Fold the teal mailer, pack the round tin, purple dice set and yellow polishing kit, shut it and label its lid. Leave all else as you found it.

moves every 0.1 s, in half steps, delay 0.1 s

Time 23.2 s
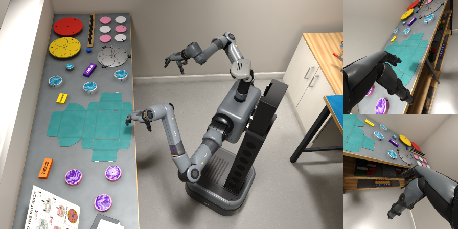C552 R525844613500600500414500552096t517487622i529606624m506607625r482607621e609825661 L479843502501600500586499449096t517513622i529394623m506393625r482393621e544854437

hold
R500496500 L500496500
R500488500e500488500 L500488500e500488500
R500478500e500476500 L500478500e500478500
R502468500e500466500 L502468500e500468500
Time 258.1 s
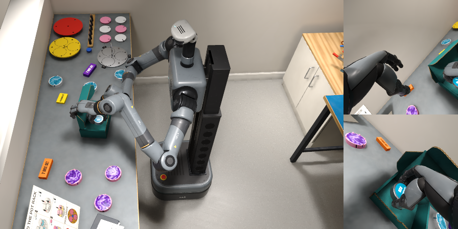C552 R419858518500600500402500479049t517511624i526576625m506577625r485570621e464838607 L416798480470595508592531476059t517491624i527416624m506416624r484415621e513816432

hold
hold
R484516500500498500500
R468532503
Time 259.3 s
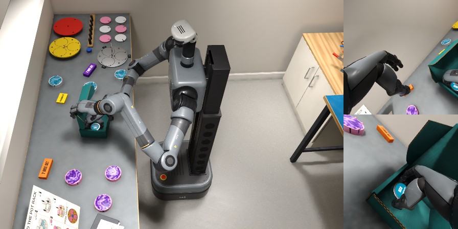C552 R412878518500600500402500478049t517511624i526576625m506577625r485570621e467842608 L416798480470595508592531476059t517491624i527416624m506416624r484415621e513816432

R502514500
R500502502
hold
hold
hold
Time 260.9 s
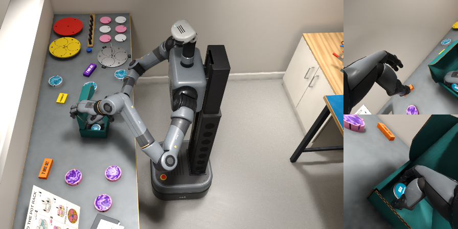C552 R412880519500600500402500478050t517510624i526576625m506577625r485570621e468843609 L416798480470595508592531476059t517491624i527416624m506416624r484415621e513816432

R503484505t500499500i500502500m500503500r500503500
R501470502t500498500i500503500m500503500r500504500
R502452500t500495500i501507500m500507500r499510500
R504436499t500498500r499512500
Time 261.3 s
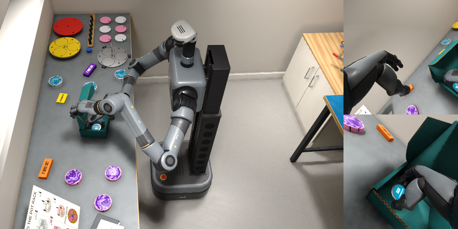C552 R413876520500600500402500478055t517508624i526579625m506580625r485573621e467842610 L416798480470595508592531476059t517491624i527416624m506416624r484415621e513816432

R515426499t500501500m500504499r499510500
R535424498t500502500i500502500e487484495
R539440499
R521472499
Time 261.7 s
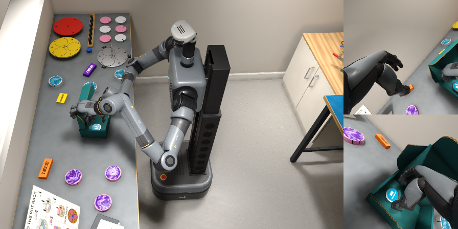C552 R417861519500600500402500478062t517507624i527585625m506586624r484585621e465839609 L416798480470595508592531476059t517491624i527416624m506416624r484415621e513817432

R504492499
hold
hold
R554500499500504500500t500494500i501506500m500506500r499506500
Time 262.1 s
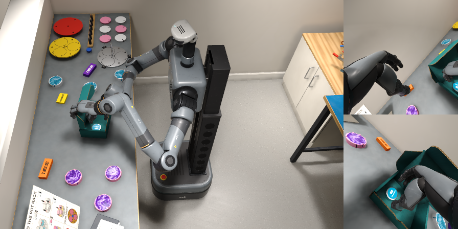C552 R419857519500600500402500479062t517508624i527585625m506586624r484586621e464838609 L416798480470595508592531476059t517491624i527416624m506416624r484415621e513816432

R608500497500510500500r499507500
R629500496500512500500e527530484
R624500497500512500500i500502500e514516485
R595500517500512500500t500499500e503504503
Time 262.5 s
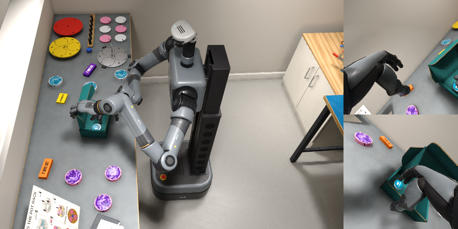C552 R437857519500600500401500484072t517502624i528591625m506591624r483592621e468843607 L416798480470595508592531476059t517491624i527416624m506416624r484415621e513816432

R555502544502512499500e504506526
R504502577502512499500e510508560
R465502605500510498500e515506592 L499500504
R448502615500510498500e520500606
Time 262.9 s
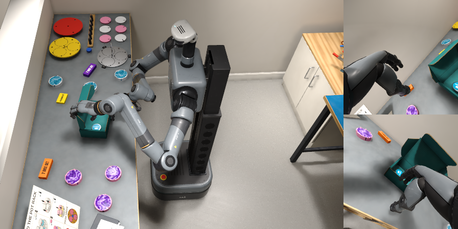C552 R448857530499600500400499494074t517501624i528592625m506592624r483592621e471845619 L416798480470595508592531476059t517491624i527416624m506416624r484415621e513816432

R445502616500512498500e527494603
R446500615502512500500e533490601
R448500613502510500500e537486595 L501500496
R449502611500510500500e544482591
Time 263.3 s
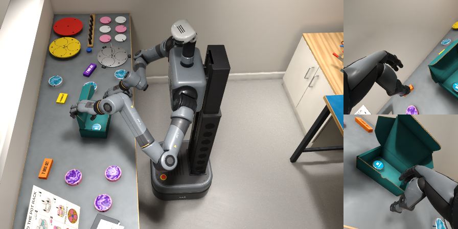C552 R436858555500600500400500502074t517501624i528592625m506592624r483592621e478843641 L416798480470595508592531476059t517491624i527416624m506416624r484415621e513817432

R446502613500512500500e546476583
R446500613502512500500e546474573
R446500613502510500500e553484560
R446500613501510502500
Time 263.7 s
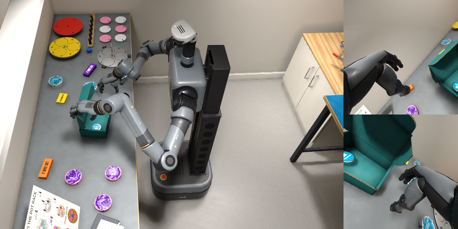C552 R426858577501600500400501509074t517501624i528592625m506592624r483592621e486839654 L416798480470595508592531476059t517491624i527416624m506416624r484415621e513817432

R446502615501512502500
R446502613500512500500
R446500613500512500500
R446500613502512500500
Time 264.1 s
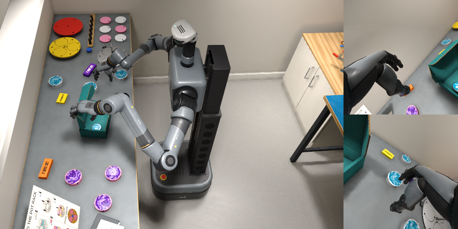C552 R414858602500600500401500517074t517501624i528592625m506592624r483592621e496835665 L416798480470595508592531476059t517491624i527416624m506416624r484415621e513816432

R445500610502512500500
R436500602500512502500e503478515
R424500595500514502500
R412500586502516500500
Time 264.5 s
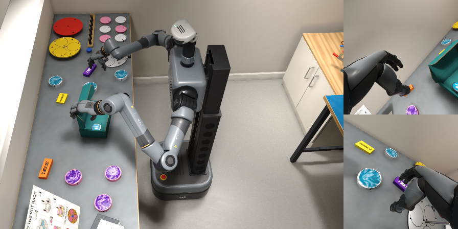C552 R400858628500600500404500527074t517501624i528592625m506592624r483592621e498829669 L417798480470595508592531476059t517491624i527416624m506416624r484415621e513817432

R409500571502516500500
R441500539
R479500509500504502500
L504498501
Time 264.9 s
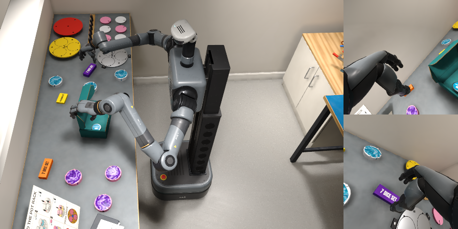C552 R385858641501600500406501535074t517501624i528592625m506592624r483592621e491828666 L416798480470595508592531476059t517491624i527416624m506416624r484415621e513817432

hold
R502500500 L500500502
R500502500 L498502500
R499520498t500505500i500496500m500495500r500495500
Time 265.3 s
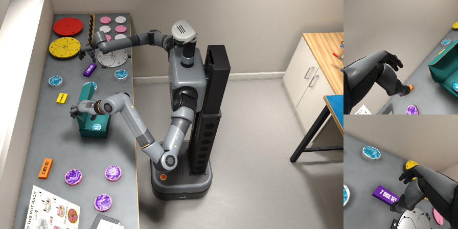C552 R385858641500600500407500536074t517501624i528592625m506592624r483592621e491828666 L416798480470595508592531476059t517491624i527416624m506416624r484415621e513816432

R501556494
R501576494i500496500r500495500
R501574496i500500499m500499500
R500562498t500508500i500496500m500498500
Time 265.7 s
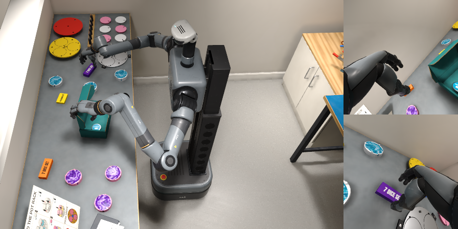C552 R385870640500600500406500535065t517506624i527588625m506587624r484587621e493833664 L416798480470595508592531476059t517491624i527416624m506416624r484415621e513817432

R500558500t500501500i500499500m500499500
R500542500i500499500
R502520500
hold
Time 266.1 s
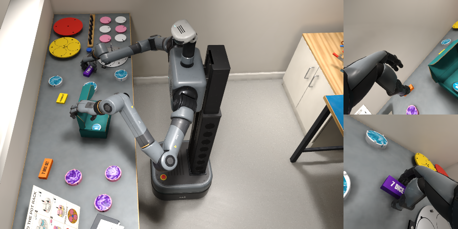C552 R385880640500600500406500535061t517508624i527586625m506586624r484587621e494836662 L416798480470595508592531476059t517491624i527416624m506416624r484415621e513817432

hold
hold
Rt500505500i499495500m500495500r500495500
hold
Ri499495500m500495500r500495500
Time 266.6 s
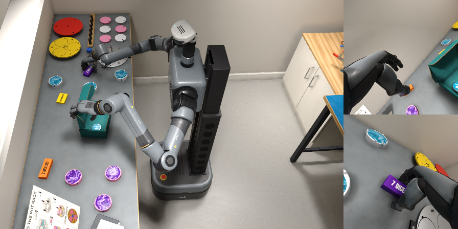C552 R385881640500600500406500535061t517508624i527585625m506585624r484585621e494836662 L416798480470595508592531476059t517491624i527416624m506416624r484415621e513817432

Rt500504500i500495500m500495500r500495500
Rt500504500i500495500m500495500r500495500
Rt500504500i500495500m500495500r500495500
Rt500504500i500495500m500495500r500495500
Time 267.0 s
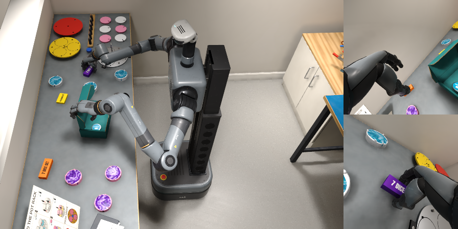C552 R385881640500600500406500535048t517514624i526578625m506578624r485579621e494836662 L416798480470595508592531476059t517491624i527416624m506416624r484415621e513817432

Rt500504500i500495500m500495500r500495500
Rt500504500i500495500m500495500r500495500
Rt500504500i500495500m500495500r500495500
Rt500501500i500499500m500501500r500495500
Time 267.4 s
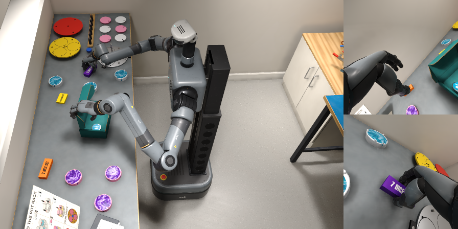C552 R385881640500600500406500535038t517518624i526572625m506572625r485572621e494836662 L416798480470595508592531476059t517491624i527416624m506416624r484415621e513817432

Rt500506499i500499500m500500499
Rt501511498i500497499m500499499r500499500
Rt501513498i500494499m500497500r500498499
Rm500497500
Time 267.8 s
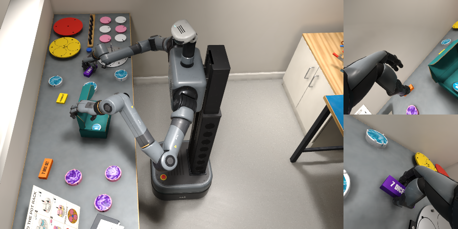C552 R385881640500600500406500535036t517519624i526572625m506572624r485570621e494836662 L416798480470595508592531476059t517491624i527416624m506416624r484415621e513817432

Rt500512498i499492498m500496499
Rr500498500
hold
Ri500494499
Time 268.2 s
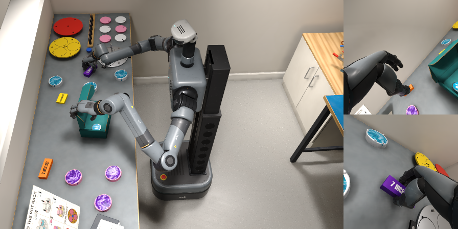C552 R385881640500600500406500535035t517519624i526571624m506571624r485570621e494836662 L416798480470595508592531476059t517491624i527416624m506416624r484415621e513817432

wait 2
R500466500e494482509
R500430500
R500402500
R500398498
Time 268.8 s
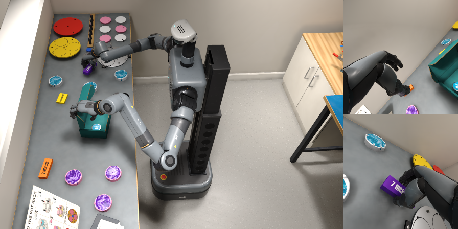C552 R385874640500600500407500536035t517519624i526571625m506571624r485570621e493833664 L416798480470595508592531476059t517491624i527416624m506416624r484415621e513816432

R500432498
R500476500
hold
hold
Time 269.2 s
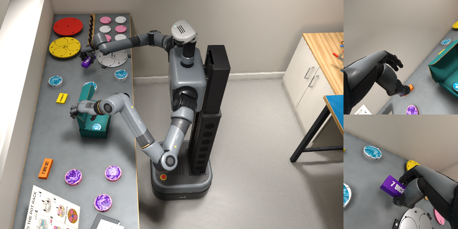C552 R385859640500600500407500536035t517519624i526571625m506571624r485570621e491829666 L416798480470595508592531476059t517491624i527416624m506416624r484415621e513817432

hold
hold
hold
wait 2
R529496458500496500500
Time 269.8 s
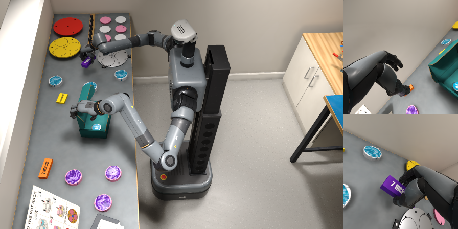C552 R385860640500600500407500535035t517519624i526571625m506571624r485570621e491829666 L416798480470595508592531476059t517491624i527416624m506416624r484415621e513816432

R557494417500492500500
R567494401502490500500e512512501 L502498499
R567494401500490500500e505510497
R566494403500490498500
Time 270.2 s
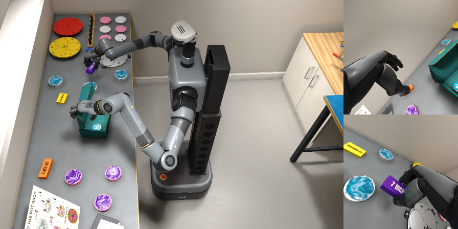C552 R396858623499600500405499530035t517519624i526571625m506571624r485570621e494831666 L417798480470595508592531476059t517491624i527416624m506416624r484415621e513816432

R564496404500490498500
R565494402500490500500
R565494402498492500500
R565494400499492498500
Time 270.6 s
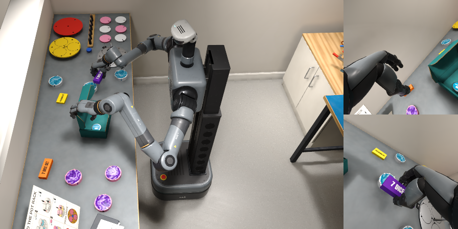C552 R410857602499600500403499523035t517519624i526571625m506571624r485570621e493835663 L416798480470595508592531476059t517491624i527416624m506416624r484415621e513816432

R561496401500492498500
R555496400500494498500e460518451
R550498395499496498500
R544500393498496500500
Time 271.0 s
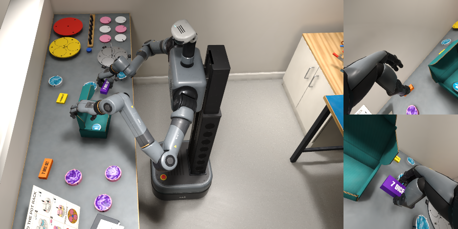C552 R423856580500600500402500518035t517519624i526571625m506571624r485570621e486840654 L416798480470595508592531476059t517491624i527416624m506416624r484415621e513816432

R536502393500496500500
R509502395500492500500
R478502396499486498500
R454502399499484498500e448482424
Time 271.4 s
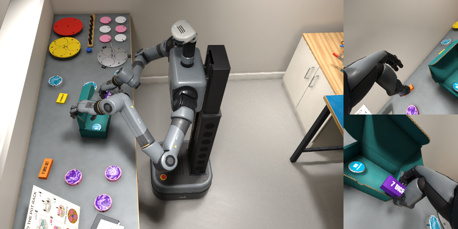C552 R427857557500600500401500513035t517519624i526571625m506571624r485570621e476844637 L417798480470595508592531476059t517491624i527416624m506416624r484415621e513816432

R448502407500484500500e454474434
R465500442
R488500483498496501500
hold
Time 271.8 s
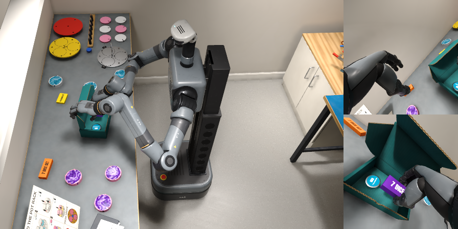C552 R419858540500600501400500505035t517519624i526571625m506571624r485570621e467840622 L416798480470595508592531476059t517491624i527416624m506416624r484415621e513816432

L501498504
hold
hold
R499500498 L500500498
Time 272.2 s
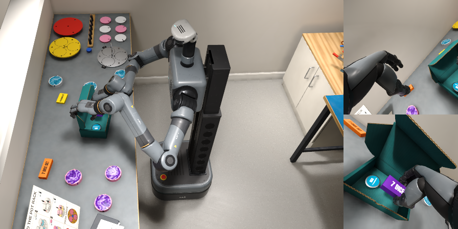C552 R419858541500600500400500504035t517519624i526571625m506571624r485570621e467840623 L416798480470595508592531476059t517491624i527416624m506416624r484415621e513816432

R498500500
hold
hold
hold
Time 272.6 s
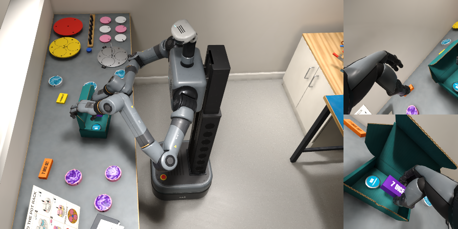C552 R419858541500600500400500504035t517519624i526571625m506571624r485570621e467840623 L416798480470595508592531476059t517491624i527416624m506416624r484415621e513816432

hold
R484516500
R469532501
R469542501
R479546501
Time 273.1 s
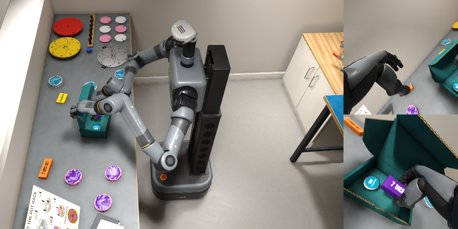C552 R415861541500600500400500504035t517519624i526571625m506571624r485570621e467840623 L416798480470595508592531476059t517491624i527416624m506416624r484415621e513816432

R489552502
R498554500r500497499
R502548500
R502540500e507506506
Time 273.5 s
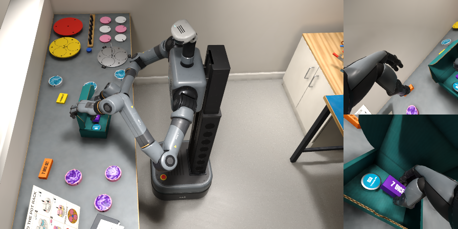C552 R412873541500600500400500504035t517519624i526571625m506571624r485570621e470843624 L416798480470595508592531476059t517491624i527416624m506416624r484415621e513816432

R500532500
R498524500
R500514500
hold
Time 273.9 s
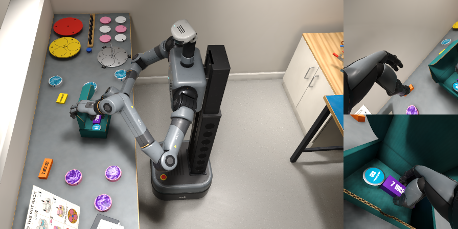C552 R412880541500600500400500504035t517519624i526571625m506571624r485570621e471844624 L416798480470595508592531476059t517491624i527416624m506416624r484415621e513816432

hold
R502498500t500506500i500497500m500498500r500499500
R504492501t500499500i500499500m500499500r500499500
R504480501i500501500m500501500r500501500
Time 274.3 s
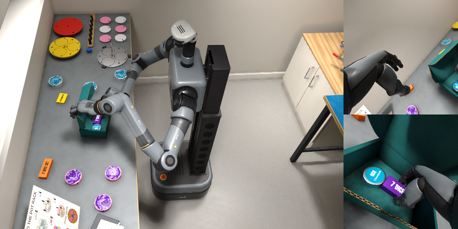C552 R413880541500600500400500504036t517519624i526571625m506571624r485570621e471844624 L416798480470595508592531476059t517491624i527416624m506416624r484415621e513816432

R502466500t500499500i500502500m500502500r500502500
R502446500t500499500i500503500m500503500r500503500
R506428499t500498500i500503500m500503500r500503500
R525418498t500497500i500504500m500505500r500505500e483482494
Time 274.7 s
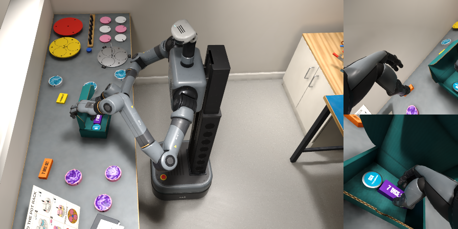C552 R413871541500600500400500504041t517517624i526574625m506574624r485573621e470843624 L416798480470595508592531476059t517491624i527416624m506416624r484415621e513816432

R542422498t500498500r500505500e485484494
R531450499i500502500
Rt500501500i500501500
R500498500i500501500r500501500
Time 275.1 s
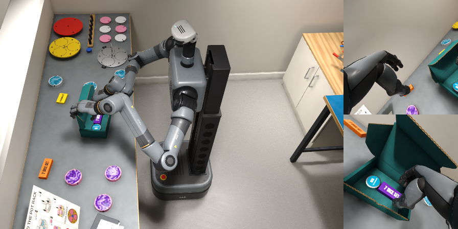C552 R419858541499600500400499504047t517515624i526577625m506578624r485578621e467840623 L417798480470595508592531476059t517491624i527416624m506416624r484415621e513816432

hold
R507500506t500498500i500503500m500502500r500503500
R542498529500502500500t500492500i501508500m500508500r499508500
R575496557t500487500i501513500m500513500r499513500
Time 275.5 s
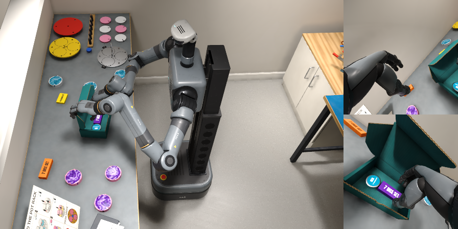C552 R421857542500600500400500505049t517514624i527580625m506579625r484580621e467840623 L416798480470595508592531476059t517491624i527416624m506416624r484415621e513816432

R577496574500502500500t500484500i501516500m500516500r499515500
R554500583r499511500
R509506591500502498500e544494583 L500500502
R470512600e545482589
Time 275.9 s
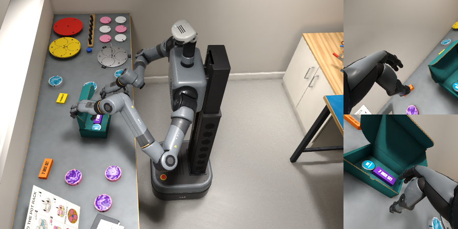C552 R434857558499600499400499506082t517498624i528596625m506596625r483596621e476845636 L417798480470595508592531476059t517491624i527416624m506416624r484415621e513816432

R451512603502502499500e547476585
R448512607e551474578 L500500500
R448512607e553470570
R449512603e549470561
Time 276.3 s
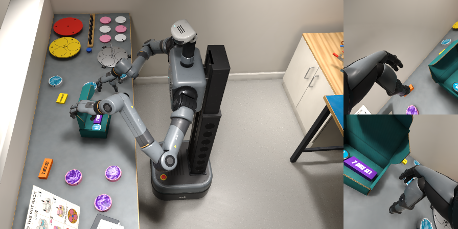C552 R422860584501600500400501507084t517497624i528597625m506597625r483597621e490838658 L416798480470595508592531476059t517491624i527416624m506416624r484415621e513816432

R443510591500502502500e535472543
R434508570
R415502527
R401496484500502500500
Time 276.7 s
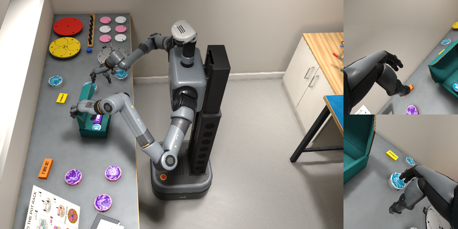C552 R410862599500600500400500508084t517497624i528597625m506597625r483597621e494834664 L417798480470595508592531476059t517491624i527416624m506416624r484415621e513816432

R392496460
R390496453502502500500
R390494451501502502500
R392492452
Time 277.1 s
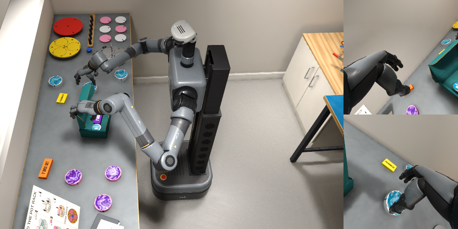C552 R387861591501600500400501509084t517497624i528597625m506597625r483597621e478834652 L416798480470595508592531476059t517491624i527416624m506416624r484415621e513816432

R392492454500502502500e429468417
R392494454
R390494453500502502500
R398496453e447446397
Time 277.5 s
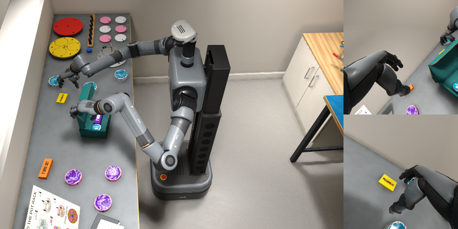C552 R360859581501600500401501510084t517497624i528597625m506597625r483597621e459825628 L416798480470595508592531476059t517491624i527416624m506416624r484415621e513816432

R436496468e467456432
R479496487
R500498498
hold
